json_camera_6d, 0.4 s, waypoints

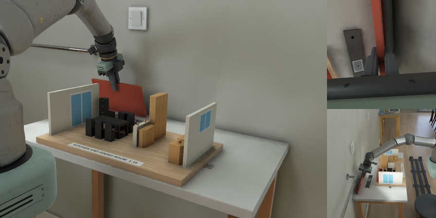R -190 -90 1272, 13 84 53, 48 -52 71, 10. Base. Camera 360, 5 -97 -25
{"arm": {"position": [-0.190, -0.090, 1.272], "rotation": [-0.867, -0.162, 0.471, 0.481, -0.518, 0.707], "gripper": 0.010}, "base": [0.000, 0.000, 0.000]}

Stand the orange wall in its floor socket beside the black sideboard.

{"arm": {"position": [-0.156, -0.108, 1.189], "rotation": [-0.870, -0.173, 0.461, 0.490, -0.400, 0.774], "gripper": 0.000}, "base": [0.000, 0.000, 0.000]}
